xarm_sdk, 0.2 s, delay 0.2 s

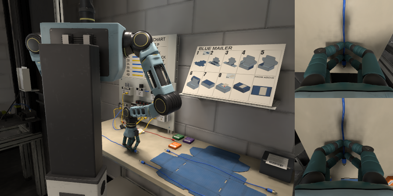R 212 -161 12, 0 0 -100, 83 -56 0, 0, tips 19 -7 128, 19 5 128, -19 8 129, -19 -8 129. L 449 183 13, 1 1 -100, -83 55 0, 0, tips 19 8 129, 19 -5 128, -19 -8 129, -19 8 129. Base. Camera -747 -347 520, 97 10 -21, 11 -99 2
right.set_servo_cartesian([212.0, -160.7, 12.5, 180.0, 0.1, 55.7])
right.set_gripper_position(0)
right.move_thumb(18.6, -7.1, 128.5)
right.move_index(18.6, 5.3, 128.2)
right.move_middle(-18.6, 8.0, 128.6)
right.move_ring(-18.6, -8.0, 128.6)
left.set_servo_cartesian([449.4, 183.3, 12.7, -179.8, 0.6, -123.5])
left.set_gripper_position(0)
left.move_thumb(18.7, 7.8, 128.5)
left.move_index(18.6, -4.8, 127.8)
left.move_middle(-18.6, -7.8, 129.0)
left.move_ring(-18.6, 7.8, 129.0)
base.move(0.0, 0.0, 0.0)

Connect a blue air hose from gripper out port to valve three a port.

right.set_servo_cartesian([213.5, -161.9, 16.6, 179.9, 0.0, 55.7])
right.move_thumb(18.6, -4.1, 127.5)
right.move_index(18.6, -0.7, 125.2)
right.move_middle(-18.6, -1.0, 125.7)
right.move_ring(-18.6, 0.9, 125.7)
left.set_servo_cartesian([449.7, 182.0, 16.3, -179.8, 0.4, -123.5])
left.move_thumb(18.7, 3.7, 127.5)
left.move_index(18.6, 1.2, 125.8)
left.move_middle(-18.6, 1.2, 125.1)
left.move_ring(-18.6, -1.3, 125.0)
